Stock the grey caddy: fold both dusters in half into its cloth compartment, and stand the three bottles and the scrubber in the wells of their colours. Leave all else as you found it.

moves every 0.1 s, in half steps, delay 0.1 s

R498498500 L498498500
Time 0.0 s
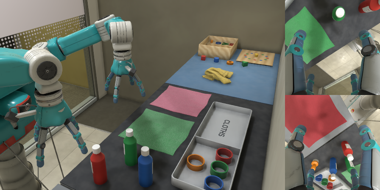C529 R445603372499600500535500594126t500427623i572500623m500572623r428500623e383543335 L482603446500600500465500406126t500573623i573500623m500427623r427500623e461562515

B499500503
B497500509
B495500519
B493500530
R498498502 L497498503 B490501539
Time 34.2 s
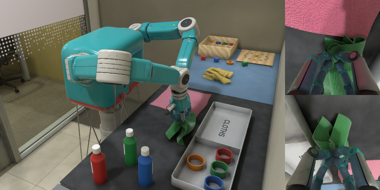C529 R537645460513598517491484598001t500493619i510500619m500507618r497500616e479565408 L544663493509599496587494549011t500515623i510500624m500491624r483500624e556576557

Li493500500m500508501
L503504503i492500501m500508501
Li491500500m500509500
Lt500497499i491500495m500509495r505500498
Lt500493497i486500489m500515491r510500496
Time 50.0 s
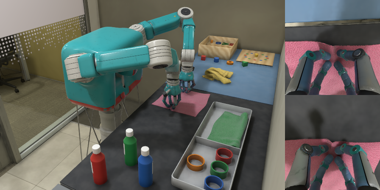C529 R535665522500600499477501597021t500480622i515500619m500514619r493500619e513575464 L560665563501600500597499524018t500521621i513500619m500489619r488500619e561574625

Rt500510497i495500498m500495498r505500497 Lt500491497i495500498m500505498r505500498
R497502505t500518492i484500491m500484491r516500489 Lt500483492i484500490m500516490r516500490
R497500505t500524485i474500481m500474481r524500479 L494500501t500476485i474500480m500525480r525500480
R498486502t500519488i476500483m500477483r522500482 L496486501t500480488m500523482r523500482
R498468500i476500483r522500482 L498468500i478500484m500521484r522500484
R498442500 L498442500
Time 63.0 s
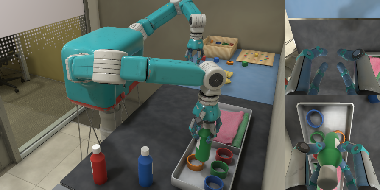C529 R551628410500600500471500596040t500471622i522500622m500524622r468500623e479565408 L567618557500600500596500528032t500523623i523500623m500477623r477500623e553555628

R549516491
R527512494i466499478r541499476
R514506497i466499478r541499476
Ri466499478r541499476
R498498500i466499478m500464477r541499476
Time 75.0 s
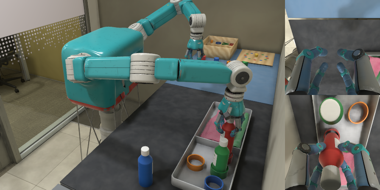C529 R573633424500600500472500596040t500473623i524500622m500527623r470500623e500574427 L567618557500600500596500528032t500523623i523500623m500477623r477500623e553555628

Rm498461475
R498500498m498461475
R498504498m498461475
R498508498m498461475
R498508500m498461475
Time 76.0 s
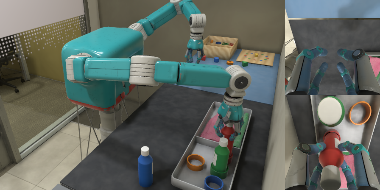C529 R573637424500600500472500596040t500473623i524500622m500527623r470500623e500576426 L567618557500600500596500528032t500523623i523500623m500477623r477500623e553555628

R498508500m498461475
R498508500m498461475
R498506500m498461475
R498506500m498461475
R498506500m498461475
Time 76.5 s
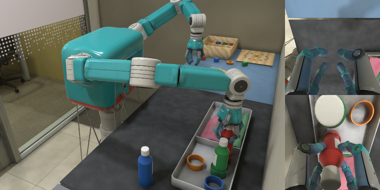C529 R573640424500600500472500596040t500473623i524500622m500527623r470500623e500577426 L567618557500600500596500528032t500523623i523500623m500477623r477500623e553555628

R498508500t500529485m498461475
R498508502m498461475
R498508502m498461475
R498506500m498461475
R498504500m498461475
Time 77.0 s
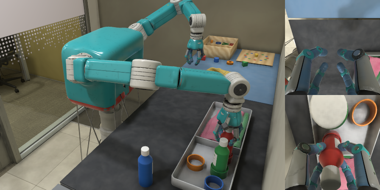C529 R573643424500600500472500596040t500473623i524500622m500527623r470500623e501579426 L567618557500600500596500528032t500523623i523500623m500477623r477500623e553555628

Rm497461475
Rm497461475
Rm497461475
Rt500523490i471500483m498469483r532500484
Rt500508497i489500496m499488496r512500496
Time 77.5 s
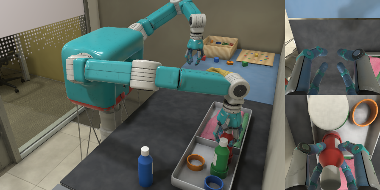C529 R573643424500600500472500596040t500473623i524500622m500527623r470500623e501579426 L567618557500600500596500528032t500523623i523500623m500477623r477500623e553555628

R498496500t500499500i501500500m500501500r499500500
Rt500498500i502500500m500502500r498500500
Rt500497500i503500500m500503500r497500500
Rt500497500i503500500m500503500r497500500
Rt500496500i507500500m500504500r497500500
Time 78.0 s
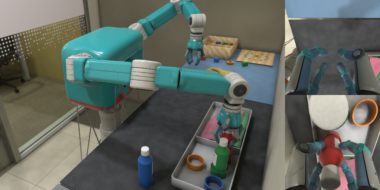C529 R573643424500600500472500596047t500469623i527500623m500530623r466500623e501579426 L567618557500600500596500528032t500523623i523500623m500477623r477500623e553555628

R498496500i507500500m500504500r497500500
R498484500t500491500i512500500m500510500r492500500
R498466500t500492500i510500500r494500500
R498440500
R496422501
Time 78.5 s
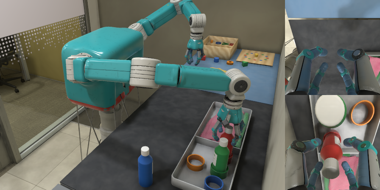C529 R573638424500600500472500596066t500460623i539500623m500540623r459500623e500577426 L567618557500600500596500528032t500523623i523500623m500477623r477500623e553555628

R487416499
R476424495
R456448485
R434474478
R416492472
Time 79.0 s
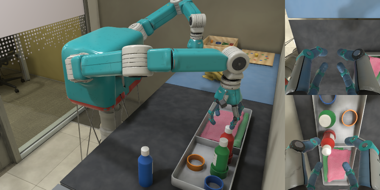C529 R566620421500600499472501596069t500459623i541500623m500541623r459500623e495567422 L567618557500600500596500528032t500523623i523500623m500477623r477500623e553555628

R407498470502498502500
R405500470e414480444
R405502470e411480452
R405502470
R407502470500500500500
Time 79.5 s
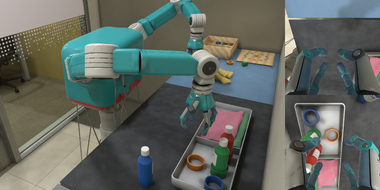C529 R541620413500600500471500596069t500459623i541500623m500541623r459500623e471560406 L567618557500600500596500528032t500523623i523500623m500477623r477500623e553555628

R407502470
R405502470
R407502470
R407502470
R411502471
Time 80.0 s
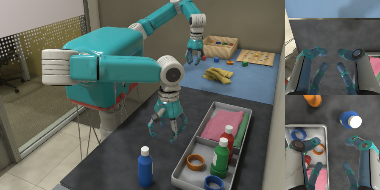C529 R515621405500600500472500596069t500459623i541500623m500541623r459500623e446560397 L567618557500600500596500528032t500523623i523500623m500477623r477500623e553555628

R418502473
R436502480
R460500486
R482500494
hold
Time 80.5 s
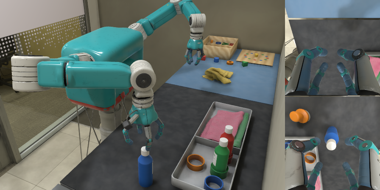C529 R498621399500600500472500596069t500459623i541500623m500541623r459500623e426563396 L567618557500600500596500528032t500523623i523500623m500477623r477500623e553555628

R498498500
hold
R498500502i499500500m500499500r501500500
R500512502t500507499i490500499m500490499r510500499
R500526500t500502500i497500500m500497500r503500500
R498546498t500510498i487500497m500487497r513500497
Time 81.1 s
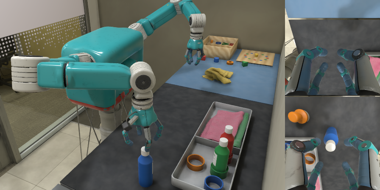C529 R498623399500600500471500596062t500462623i537500623m500537623r463500623e426564396 L567618557500600500596500528032t500523623i523500623m500477623r477500623e553555628

R498562500t500499500i503500500m500502500r498500500
R500568500i504500501m500504501
R500566500t500502501i498500501m500498501r502500501
R500552500i496500501m500496501r504500501
R500534500m500495500e512500499
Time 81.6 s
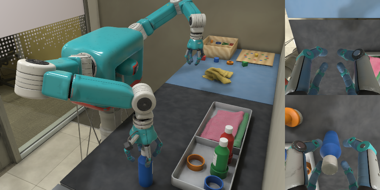C529 R498640399500600500471500596056t500465623i535500623m500535623r466500623e428567395 L567618557500600500596500528032t500523623i523500623m500477623r477500623e553555628

R498516500t500505500i495500500m500495500r499500500
Rt500505500i495500500m500495500r499500500
Rt500505500i495500500m500495500
Rt500499500i495500500m500495500
Ri495500500m500499500
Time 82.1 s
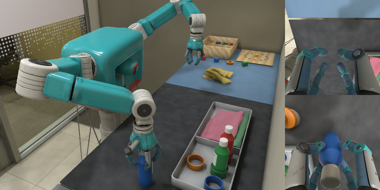C529 R498644399500600500471500596045t500471623i528500623m500529623r466500623e430567395 L567618557500600500596500528032t500523623i523500623m500477623r477500623e553555628

Ri495500500
Ri497500500m500501500
Rt500512496i485500493m500483493r517500495
Rt500523490i471500483m500469483r532500486
Rt500529485i463500473m500461474r541500476
R500496500i464500475m500462475r540500477
R498484502i465500476m500463476
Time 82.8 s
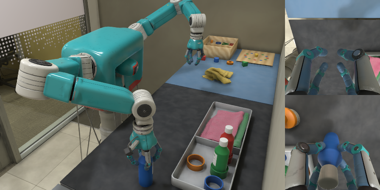C529 R498644399500600500472500596040t500472622i522500622m500525622r468500623e430567395 L567618557500600500596500528032t500523623i523500623m500477623r477500623e553555628

R500466502
R500442502
R506426499
R524432497
R546452494
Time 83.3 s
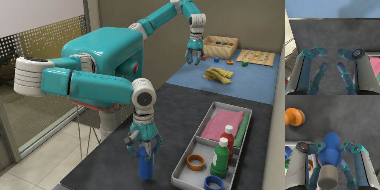C529 R499633399500600500472500596040t500472622i522500622m500525622r468500623e428565396 L567618557500600500596500528032t500523623i523500623m500477623r477500623e553555628

R570474491
R585490487
R592500488e592494510
R593502487
R593500485
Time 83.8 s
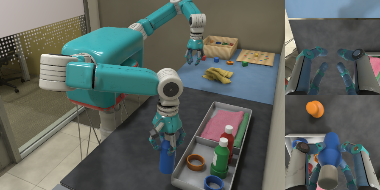C529 R518627396499600501471499596040t500472622i522500622m500525622r468500623e447563397 L567618557500600500596500528032t500523623i523500623m500477623r477500623e553555628

R591500486
R591500486
R586504489
R574510490
R557516491
